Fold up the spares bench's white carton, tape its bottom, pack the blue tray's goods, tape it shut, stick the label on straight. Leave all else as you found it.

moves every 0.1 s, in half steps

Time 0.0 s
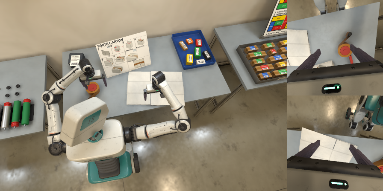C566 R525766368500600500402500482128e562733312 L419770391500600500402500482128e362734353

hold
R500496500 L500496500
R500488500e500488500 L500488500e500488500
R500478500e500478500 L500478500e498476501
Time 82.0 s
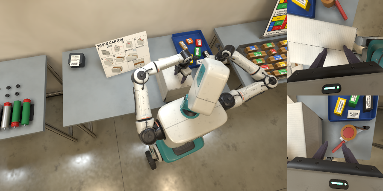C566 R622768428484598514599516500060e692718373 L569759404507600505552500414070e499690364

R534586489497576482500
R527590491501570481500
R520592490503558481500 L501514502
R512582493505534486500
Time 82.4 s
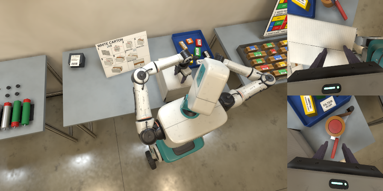C566 R629788425507598517587503451060e690719377 L569759404507600505552500414070e499690364

R505568497502512491500
R502538499
R500512500
hold
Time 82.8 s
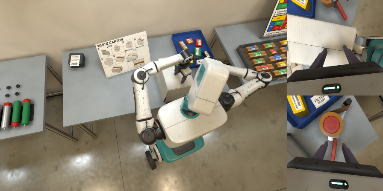C566 R629797424511598517584500446060e688721379 L569759404507600505552500414070e499690364

hold
R501544502
R500584500
R502580499
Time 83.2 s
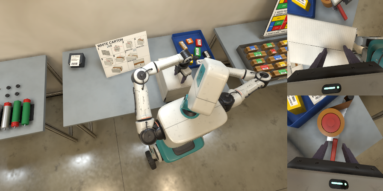C566 R630806424511598517584500446060e687722381 L569759404507600505552500414070e499690364

R500554500
R500526500
hold
R501502502
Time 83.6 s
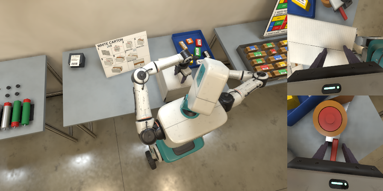C566 R630813424511598517584500446060e687724382 L569759404507600505552500414070e499690364

hold
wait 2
R501500502500500500460
R501500502500500500460
R500500500500500500460
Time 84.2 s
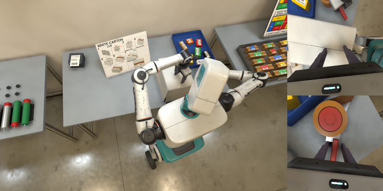C566 R630813424511598517584500446042e687724382 L569759404507600505552500414070e499690364

R500500500500500500460
R501502502500500500469
R501502502
hold
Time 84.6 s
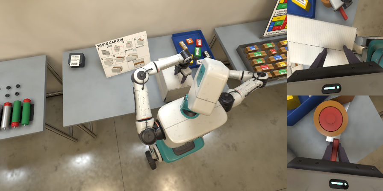C566 R630813424511598518584500446022e687723382 L569759404507600505552500414070e499690364

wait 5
R501504504
hold
hold
R501472502
R502438501
R508418500506504507500
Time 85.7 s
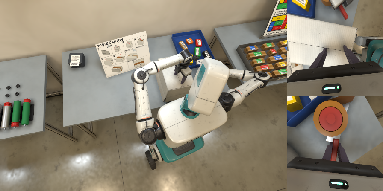C566 R630807424511598516584500446022e688722381 L569759404507600504552500414070e499690364

R514412496510508514500
R505406509510510528500
R486404526509512541500
R466402544507512542500
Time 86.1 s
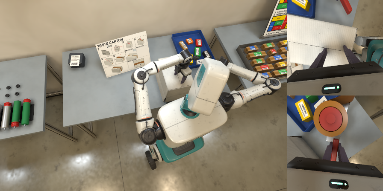C566 R630787425491597521578520440022e695717365 L569759404507600505552500414070e499690364

R450400555503510536500
R442402561501508533500
R439406560499506529500
R435410561497504528500
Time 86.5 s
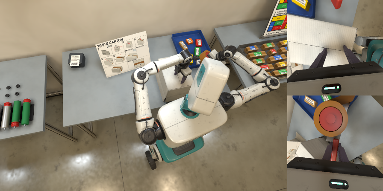C566 R618765438467592522566538435022e692717371 L569759404507600505552500414070e499690364

R433412559497504526500
R431414560494504524500
R429414558492504525500e454488568 Le496504501
R428414556490504525500e449480565
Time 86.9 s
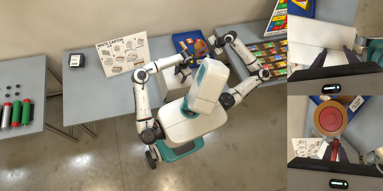C566 R603746450450585516556545430022e683717388 L569759404507600504552500414070e499690364

R428414556490504525500
R425416553488502526500
R423416552486502526500
R418416551482504527500
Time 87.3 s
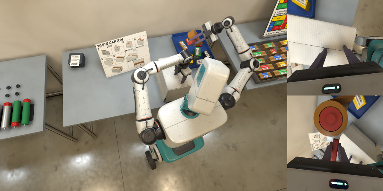C566 R586727462434575507545547424022e668712402 L569759404507600504552500414070e499690364

R417418547479504528500
R413416540475504531500
R411416532472504534500
R414426519466504536500
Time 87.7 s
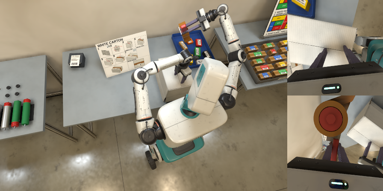C566 R567709470418557494534539414022e647706413 L569759404507600504552500414070e499690364

R419436505462504537500
R432456485460502537500 L501516502
R448474468462502535500
R470506466474502526500
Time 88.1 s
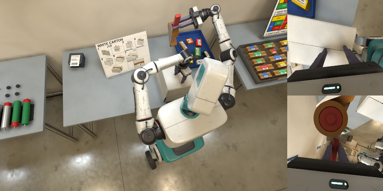C566 R551699467406528482524519405022e640712416 L569759404507600505552500414070e499690364

R488528472485500514500
R500524485493500506500
R503510495
L498514501
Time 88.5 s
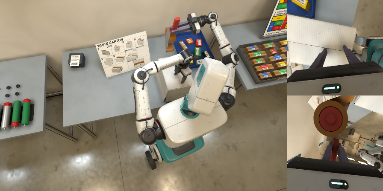C566 R549703463404520481522513403022e645719415 L569759404507600504552500414070e499690364

hold
L501514502
R501506502
R501526502
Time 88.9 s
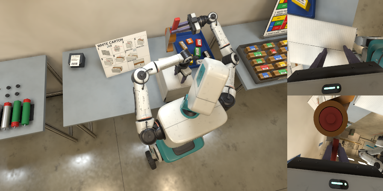C566 R549703463404521480523514404022e645719415 L569759404507600504552500414070e499690364

R501546502501502502500
R502552501
R502552501
R501552502
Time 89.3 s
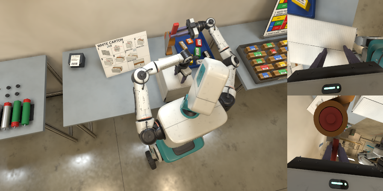C566 R549714463404520481522514403022e649725413 L569759404507600504552500414070e499690364

R502550499
R505542495502502499500
R505530486
R505516480500500500500
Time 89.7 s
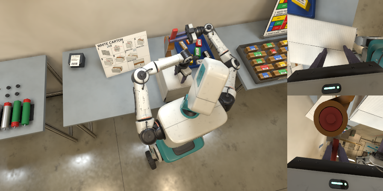C566 R549724461404521483521514403022e652730411 L569759404507600504552500414070e499690364

R506504478
R506498478
R506494482
R503484487
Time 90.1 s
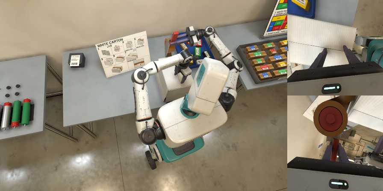C566 R551724457404520483520517404022e657731409 L569759404507600504552500414070e499690364

R502470493
R501464496
R499464498
R499462498
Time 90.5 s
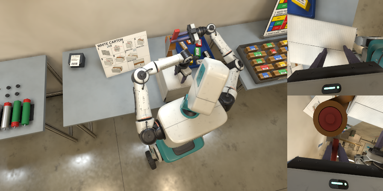C566 R551717456404521483521517404022e656728410 L569759404507600504552500414070e499690364

R501466496
R502476491
R503484487
R504486484
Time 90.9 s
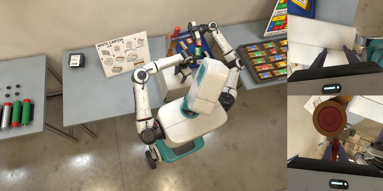C566 R551712455404520483521517404023e656726410 L569759404507600504552500414070e499690364

R505488480
R508496469e526490487
R510502458496498499500e534494481
R510502454498498499500e534502479
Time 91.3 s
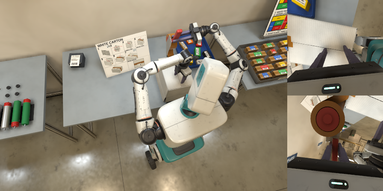C566 R552710449403520483520518404025e662725407 L569759404507600504552500414070e499690364

R510502454
R510502454495498497500
R510504458
R506508476
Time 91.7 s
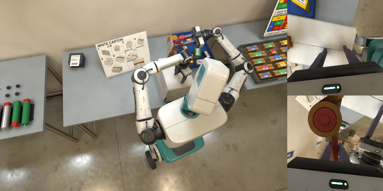C566 R554709440403520484521521404027e668725402 L569759404507600505552500414070e499690364

R503510495493500498500
R499514502
hold
hold
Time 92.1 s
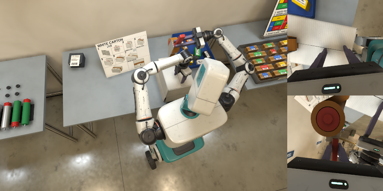C566 R554708439403519484520520404024e669725401 L569759404507600505552500414070e499690364

L500506500
L494502502501504496500
R500516500 L480500503507512481500
L465498507512518468500
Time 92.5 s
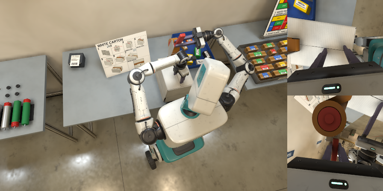C566 R555708439403519484520520404022e669725401 L567759404516598508546499411070e493690364

L457498509513520463500
L457498509513520463500
L458496507513522463500
L458494507513522463500
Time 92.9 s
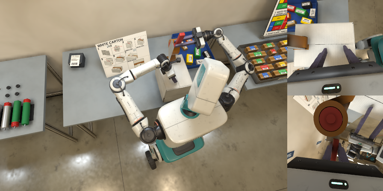C566 R555708439403519483520519404022e669725401 L558757406544589513531498405070e469701356

L458494505511520464500
L464494503511518470500
L480496503506510484500
L496500501
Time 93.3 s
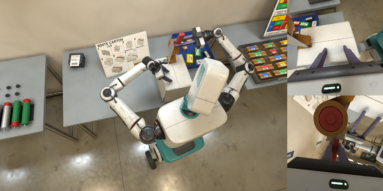C566 R554708438403519483520519404022e669724402 L552756406560579513521500402070e455713348

L502502501500500500500
hold
hold
L500508500
L501512502
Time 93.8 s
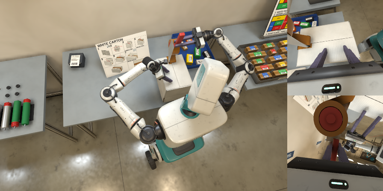C566 R555708438403519483520519404022e669725402 L552757406560579513521500402070e455713348

L501514502
L499514502
L499514502
hold
hold
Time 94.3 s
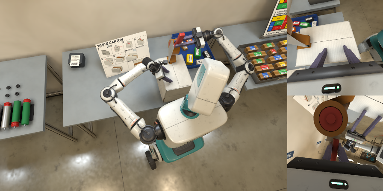C566 R555708438403519484520519404022e669724401 L552757406561578513521500402070e455714348

R494518479504500499500 L499516502
R491520451510500499500 L499518502
R497520441513500501500 L499522502
R507522442513498501500 L499522502499500502500
